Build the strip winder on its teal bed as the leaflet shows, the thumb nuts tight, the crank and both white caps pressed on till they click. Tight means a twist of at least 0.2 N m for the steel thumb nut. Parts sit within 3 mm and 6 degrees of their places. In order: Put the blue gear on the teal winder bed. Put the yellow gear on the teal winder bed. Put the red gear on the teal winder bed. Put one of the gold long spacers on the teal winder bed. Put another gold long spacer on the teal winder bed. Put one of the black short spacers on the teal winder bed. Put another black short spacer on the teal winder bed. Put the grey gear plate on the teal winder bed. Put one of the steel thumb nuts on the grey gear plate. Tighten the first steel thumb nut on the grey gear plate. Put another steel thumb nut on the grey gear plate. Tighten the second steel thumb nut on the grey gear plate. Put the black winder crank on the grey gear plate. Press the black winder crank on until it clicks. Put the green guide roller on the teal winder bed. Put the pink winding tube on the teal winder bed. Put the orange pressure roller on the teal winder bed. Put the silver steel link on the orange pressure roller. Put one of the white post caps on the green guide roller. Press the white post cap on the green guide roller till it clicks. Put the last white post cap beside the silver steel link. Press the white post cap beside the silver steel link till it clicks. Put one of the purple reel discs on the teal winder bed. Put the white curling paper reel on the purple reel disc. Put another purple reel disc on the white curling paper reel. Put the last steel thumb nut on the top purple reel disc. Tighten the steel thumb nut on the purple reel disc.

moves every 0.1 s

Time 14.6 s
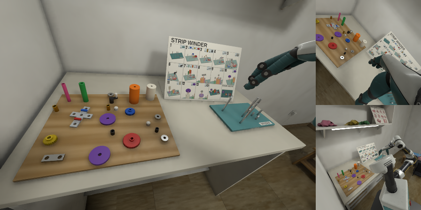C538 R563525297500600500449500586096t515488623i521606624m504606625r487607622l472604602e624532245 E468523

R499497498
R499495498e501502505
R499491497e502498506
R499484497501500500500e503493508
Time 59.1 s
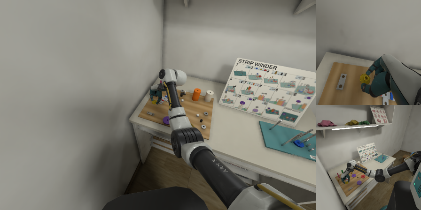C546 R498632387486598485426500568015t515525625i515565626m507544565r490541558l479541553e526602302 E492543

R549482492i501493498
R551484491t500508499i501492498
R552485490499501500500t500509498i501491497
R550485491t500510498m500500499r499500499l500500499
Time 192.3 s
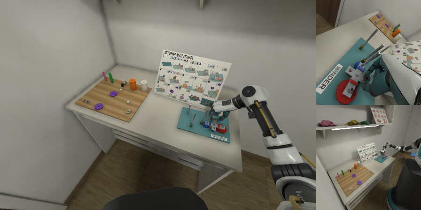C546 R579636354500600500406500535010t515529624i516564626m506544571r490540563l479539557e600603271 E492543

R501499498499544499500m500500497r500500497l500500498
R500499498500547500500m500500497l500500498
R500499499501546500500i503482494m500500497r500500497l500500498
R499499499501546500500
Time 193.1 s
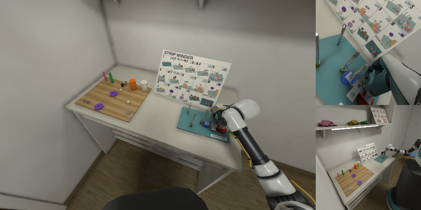C546 R580636354499600500515500599010t515530624i517564626m506544564r490540557l479540552e595615256 E492543

R499499500500555499500
R499499499499553499500i501482494m500501499r500501499l500501499
R498498499499535499500
R498498499499515499500
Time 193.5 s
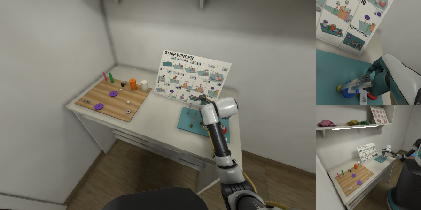C546 R580636354499600501568500573010t514529624i515564625m506545563r490541556l478541551e568628265 E492543

Rt504517495r500502499
hold
Rt502513497i502486496
R499498499500498499500t500505499i501495499r500499500
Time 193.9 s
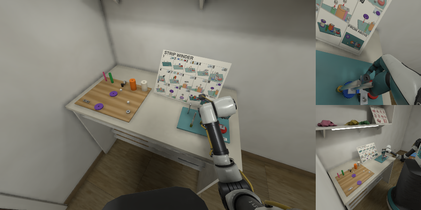C546 R580636354500600500569500573011t516529624i515564626m506545563r490543556l478541551e565628266 E492543

R499498499500494500500t499499500i500501500
R500498499500478500500t499497500i500503500
R500498499500459500500t499496500i500503500
R500498498500448500500
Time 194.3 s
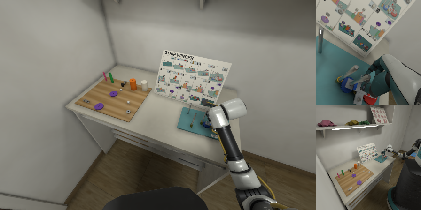C546 R580636354501600500535500594016t515525624i515567626m506545563r490542556l478541551e578625261 E492543

R499498498500446501500
R498498499500448501500i500501500m500499505r500499502l501498502
R497497499500450501500m500500506r500499506l500498505
R497497500500453501500m500499504
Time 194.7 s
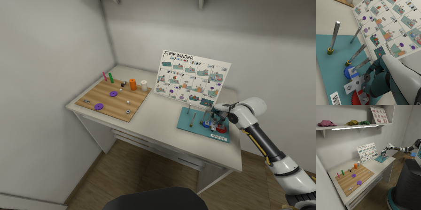C546 R579636354501600499463502593017t515525624i515569626m507544568r490541560l478539554e604606255 E492543

R499497500501454501500m500500502
R500498500501454502500m500500502r500500502l501500502
R500498500500453501500r500500502l501499502
R499499500500451501500m500500502l501500502
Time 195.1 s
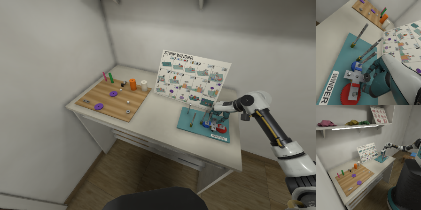C546 R580636354501600500414501550018t515525624i515569626m507544570r490541563l479539557e606601264 E492543

R497498500500460501500m500500502r500500502l500500502
R497498500500479501500
Rm500500502r500500502
Rl500500501
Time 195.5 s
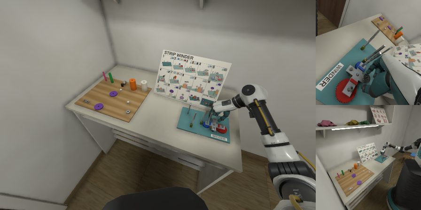C546 R579637354500600500403500525017t515525624i515569626m507544572r490541565l479539559e599603273 E492543

Rm500500502
R499498499500501500500t500505500i500493499m500500502
R499498499500502500500
R499498499500502500500i500494500
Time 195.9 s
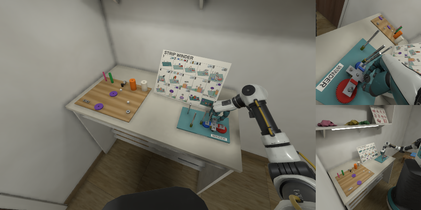C546 R579636354500600500404500526012t515527624i515565625m507544574r490541566l478539559e599603273 E492543

R500498499500503500500t500501500i500499500
R500498499500513499500t501507498i501493498m500500499r500500499l501500499
R501499499500531499500t501513496i502487495m500500497r500500497l501500497
R501499498500543499500t502516495i503483494
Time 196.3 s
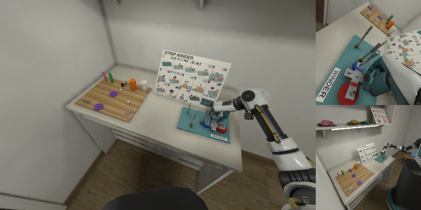C546 R580637354501600499415501553010t515530624i515565625m507544572r490541564l479539557e603602267 E492543

R500498498500546500500m500500497r500500497
R499498499501545500500i503482494m500500497r500500497l501500498
R499498499501544500500i502483495m500500497l501501498
R499498499501546500500i502482494m500500497r500500497l500500498
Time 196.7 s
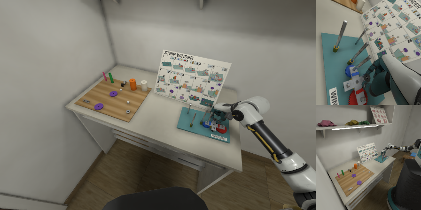C546 R580637354500600500464500593010t515530624i516565625m507544569r490541561l480540555e607602256 E492543

R499498499500548500500m500500497l500500498
R499498499500551499500m500500497r499500497l500500498
R499498499500554499500
R499498499500555499500m500500497r500501498l500501498
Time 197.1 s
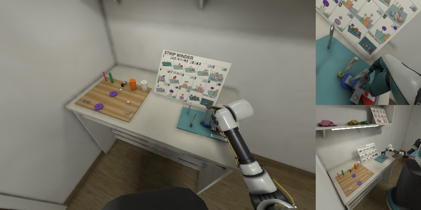C546 R580637354499600501536500593010t515530624i515564625m507544565r490540558l479540553e586621258 E492543

R499498499499551499500
R498498499499533499500
R499498499499513499500i503484495m500501499r499501499l500501499
hold
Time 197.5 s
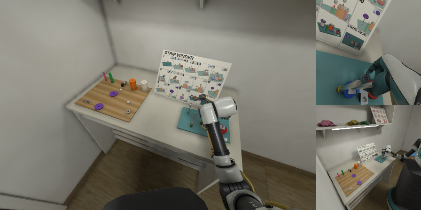C546 R580637354499600500569500572010t515529624i516564625m507545563r490542557l478541551e566628265 E492543

hold
R499498499500498499500t501511497i501488496r500501499
R499498499500493499500t500504499i500496499r501500500
R500497499500476500500t500499500i500501500
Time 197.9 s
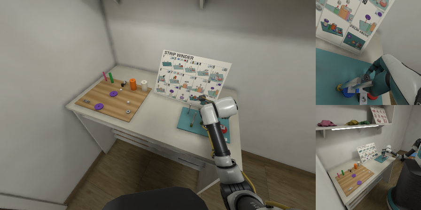C546 R580637354500600500563500578012t515529624i515565625m507545563r490542556l478541551e567628265 E492543

R500497499500458500500t500497500i501503500r500499501
R500497498500448500500i500502500
R499497498500446501500
R497497499500448501500
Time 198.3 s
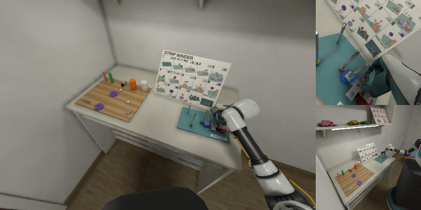C546 R580636354501600499495501600016t515526624i515567625m507545563r490541557l478541551e595615256 E492543

R497498499500450501500
R497498500500452501500
R499498500500453501500i501499500
R499498500500454502500
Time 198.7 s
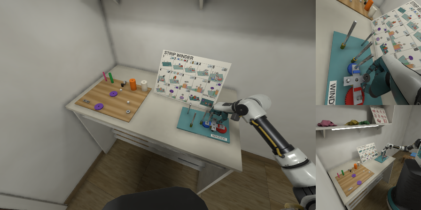C546 R580636354502600499434502575016t515526624i516568625m507545563r490541557l478541551e608601258 E492543

R500498500500454501500
R499498500500452501500i500498499
R497498499500463501500
R497498499500481501500
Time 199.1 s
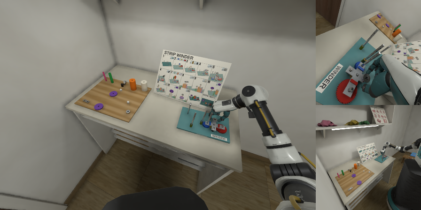C546 R579636354500600500404500527015t515526624i516567625m507545563r490541557l478541551e600603272 E492543

hold
Ri500501500m500499502r500500502l500499501
Ri499502501m500499505r500499504l500499503
Rt499503501i499498501m499499511r500499509l501498509
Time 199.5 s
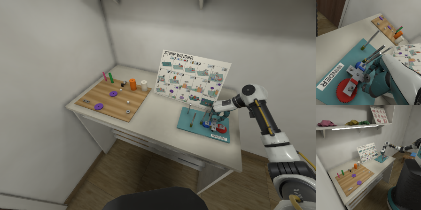C546 R579636354500600500403500525015t515526624i515568625m507544566r490541560l478540553e599603273 E492543

R499499499500502500500
R499498499500503500500t500504500i500495500
R500498499500503500500t500501500i500498500
R500499499500514500500t501507498i501492498r500500499l500500499
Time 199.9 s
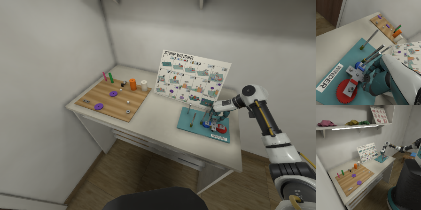C546 R580636354500600499405500530013t515528625i515566626m506544574r490540566l479539560e599603272 E492543

R500499499500532499500t501514496i502486496m500500497r500500497l500500497
R500499498500544499500t502518495i503482494
R500498498501547500500i503482494m500500497r500500497l501500497
R499498499501546500500i503481494m500500497r500500497l501501497
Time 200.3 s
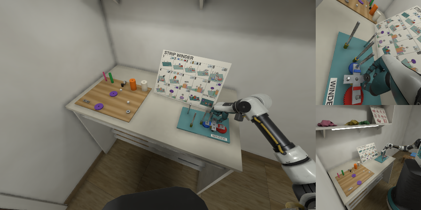C546 R580637354500600499438501579009t514531624i516565626m506544571r490540563l479539556e608600260 E492543

R499499499501546500500m500500497
R499499499500548500500t504516495m500500497r500500497l500500498
R499498499500549499500i502482494m500500497r500500497l500500498
R499498500500551499500
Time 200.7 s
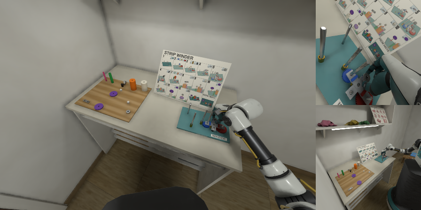C546 R580637354499600500502500600010t515530624i516565626m506544567r490540559l479540553e600611255 E492543

R499499500500554499500m500500497r500501498l500501498
R499499500500555499500
R498498499499547499500m500500497r500501498
R498498499499528499500
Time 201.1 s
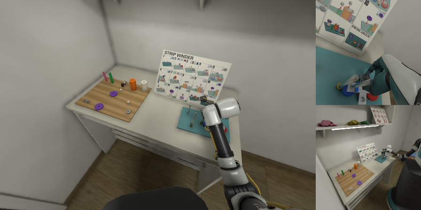C546 R580637354499600500566500575010t515530624i515564625m506544564r490541557l479541552e570627264 E492543

Rm500501498r499501499l500501499
hold
hold
R499498499500498499500t502512497i501489497
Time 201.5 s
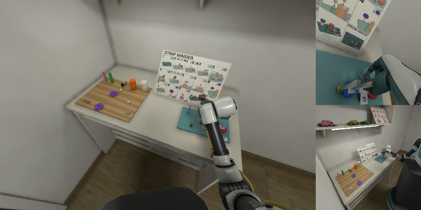C546 R580637354500600500569500573010t515529624i515564625m506545562r490542556l478542551e566628266 E492543

R499498499500493500500t500503499i500497499
R500497500500476500500t500498500i500502500
R500497500500458500500t500496500i501503500
R500497499500447500500i501503500
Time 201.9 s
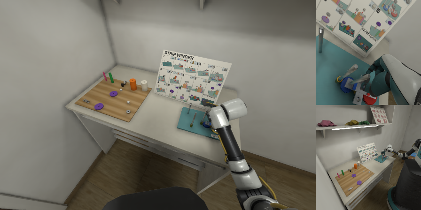C546 R580636354501600500534500594015t515526624i516567625m506545562r490542556l478542551e579625261 E492543

R499497498500445500500i500502500
R497497498500448501500t500499500m500499504r501499502l501498502
R497498499500450502500i499501500m500498507r500499506l501497503
R498498500500453502500m500498507r500499506
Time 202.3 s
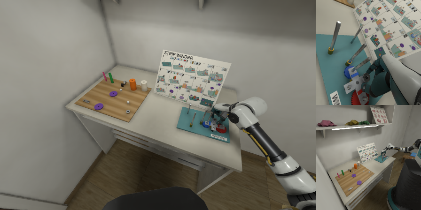C546 R580636354501600499461501592016t515525624i515569625m506543567r490540560l479539553e605605255 E492543

R499498500500454501500m500500505l500500502
R499498500501455501500m500500502l500500502
R500498500500453501500m500501501
R499499500500452501500
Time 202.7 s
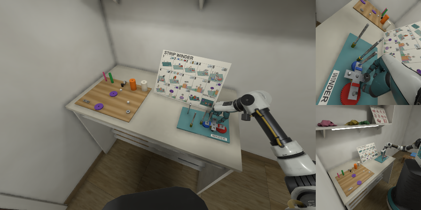C546 R580636354501600500413501549017t515525624i515570625m506543570r490540563l479539556e605601264 E492543

R497499500500462501500l500500501
R497498499500481501500m500500501r500500501
Rm500500502r500500502l501500502
Rl501500502
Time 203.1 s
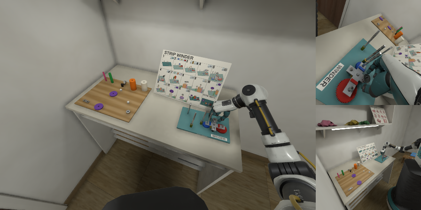C546 R579636353500600500403500525017t515525624i515570625m507543572r490540564l479539557e599603273 E492543

Rt500501500i500498500m500500503r500500502l500500503
R499499500500501500500t500505500i500495500
R499499500500502500500i500495500
R499499499500503500500t500505500i500494500
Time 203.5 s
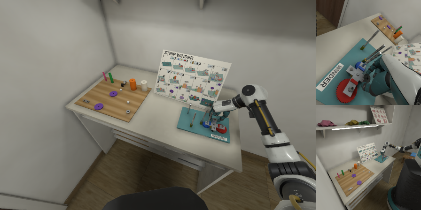C546 R579637354500600500404500527012t515528625i515566626m507543574r490540566l478539559e599603273 E492543

R500498499t500501500i500498500
R500498499500514499500t500507498i501492498m500500499r500500499l501501499
R500499499500533499500t501513496i502486495m500500497r500500497l501501497
R500499498500545499500t502517495i503482494
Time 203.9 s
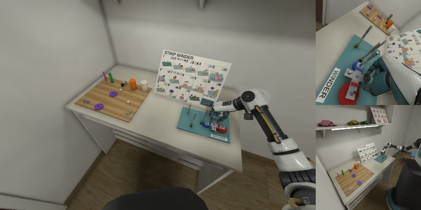C546 R580637354501600499416501555010t514530624i515565625m507543572r490541564l479540558e603602267 E492543

R500499498501547500500m500500497r500500497l501500497
R499499499501545500500i503482494m500500497r500500497l501500498
R499498499501546500500m500500497l500500498
R499498499500547500500m500500497r500500497l500500498
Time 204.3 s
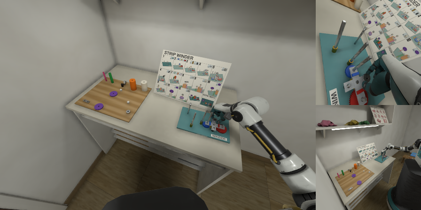C546 R580637354500600500468500595009t515530624i515565625m507543568r490540561l479540555e607603255 E492543

R499499500500549500500m500500497l500500498
R500499500500552499500
R500498499500553499500t502516495m500500497r500501497l500501498
R499498499499555499500
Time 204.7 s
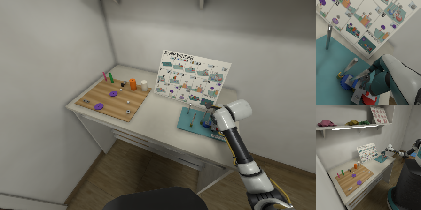C546 R580637354499600500530500595009t515530624i515564625m507543566r490540558l479540553e585622258 E492543

R499498499499549499500
R498498499499530498500t501517495m500501498r500501499l500501499
R499498499
hold
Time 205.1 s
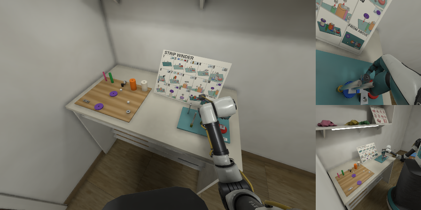C546 R580637354500600500569500572010t515530624i515564625m507544563r490542556l478541551e566628266 E492543

Rt503517495m500501500r499501499
Rt502511497i502489497
R499498499500498500500t500503499i500497499m500499500r501500500
R500498499500490500500t499498500i500502500m500499500r501499500
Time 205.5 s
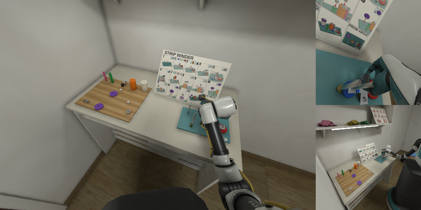C546 R580637354500600499567501574011t515529624i515565625m507544563r490542556l478541551e566628266 E492543

R500497499500472500500t500496500i500503500
R500496499500455500500t499497500i500503500
R500497499501447500500i500501500
R499497498500446501500t500499500m500500501r500500501l500500501
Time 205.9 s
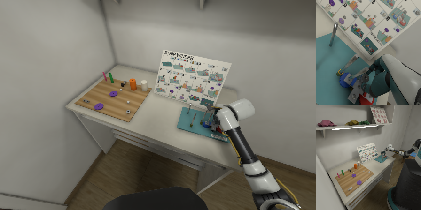C546 R580637354502600499511500599016t514525624i515568625m507544563r491541556l478541551e588620258 E492543

R497498498500449502500i500501500m500499506r499500504l500499504
R497497499500451502500m499500507r499499504l500499503
R497498500500453502500m500500506
R499498500500454501500m500500502r500500502l500500502
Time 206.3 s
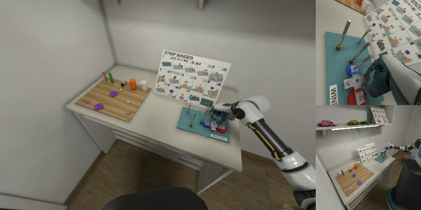C546 R580636354501600499444502583017t515525624i515569625m507544570r490541560l478540554e607602257 E492543

R499498501501454501500m500500502r500500502
R500499500501453501500
R498500500500452501500r500500502l501500501
R497499499500466501500m500500501r500500502l501500501
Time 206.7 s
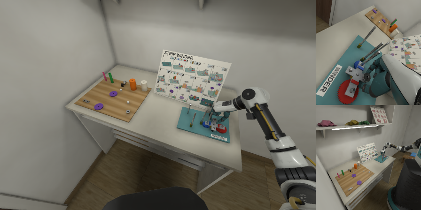C546 R580637354501600500405500532017t515525624i515570625m506543571r490541562l478540556e602602269 E492543

R497498499500484501500m500500501
Rm500500502r500500502l500500501
Rm500500502r500500502l500500501
Rt500503500i500497500m500500502r500500502l500499503
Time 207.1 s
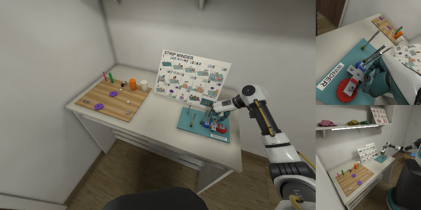C546 R580637354500600500403500525017t515525624i515569625m507543573r490541565l478540558e599603273 E492543

R499498500500501500500t500505500i500496500
R499498500500502500500i500496500
R499498499500502500500t500504500i500496500
R500498499500504500500t500501500i500499500
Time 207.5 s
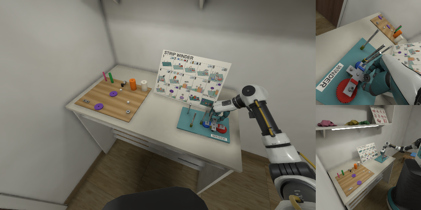C546 R580637354500600500404500528012t515528625i515566626m507543574r490541566l478539560e599603272 E492543

R500499499500518499500t501508498i501493498m500500499r500500499l501500499
R500499499500536499500t501514496i502486496m500500497r500500497l501500497
R500499498500546500500t501516495i502483495
R499498498501547500500m500500497r500500497l501500497
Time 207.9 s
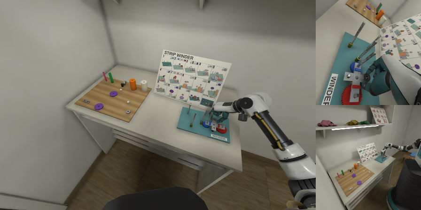C546 R580637354500600499429501571009t515531624i515566625m507543571r490541563l479540557e607601262 E492543

R499498499501545500500t502515495i502482494m500500497r500500497l501500498
R499498500500546500500m500500497l500500498
R499498500500548500500m500500497r500500497l500500498
R499498500500551499500
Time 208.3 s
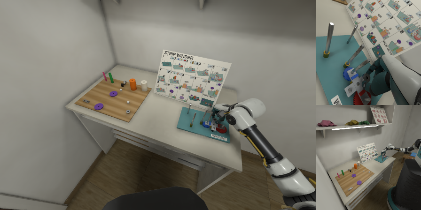C546 R580637354500600499480501598009t515530624i515565625m507543568r490540560l479540555e603608255 E492543

R499498500500553499500i503483495m500500497r500501497l500501498
R499498500500554499500
R499498499500555499500t501517495i503484495m500500497r500501498l500501498
R498498499499543499500
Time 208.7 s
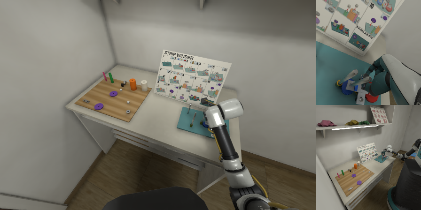C546 R580637354499600501561500579010t515530624i516564625m507543564r490541557l478541552e574626262 E492543

R498498499499521499500i502485495m500501498r499501498l500501498
R499498499499506499500
hold
hold
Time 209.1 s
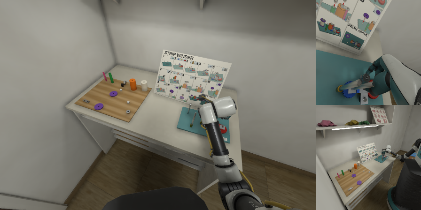C546 R580637354500600500569500572010t514530624i516564625m507544563r490542556l478542551e566628266 E492543

R499498499500498500500t501509498i500492498
R500498499500493500500t499500500i500499500
R500497499500475500500t500498500i500502500
R500496499500457500500t500497500i501503500
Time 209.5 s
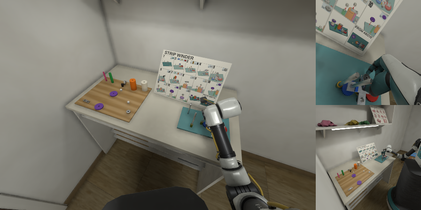C546 R580637354500600499550500587013t514527624i516566625m507544563r490542556l478542551e572627263 E492543

R500496499500448500500
R499497499500446500500i501501500
R497498499500447501500t500499500i499500500m500499504r500499503l500499501
R497498499500451502500i499501500m500499507l501498505
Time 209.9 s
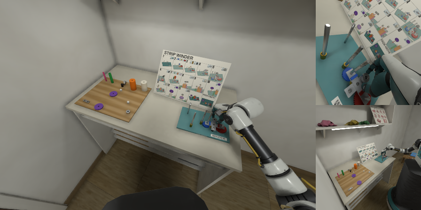C546 R580636354501600499478501598015t514526624i516568625m507544565r490541557l478541551e600610256 E492543

R498498499500452502500m500499507
R499497500501453501500r500500502
R500498500501455501500t500499500r500500502l500500502
R499499500500453501500
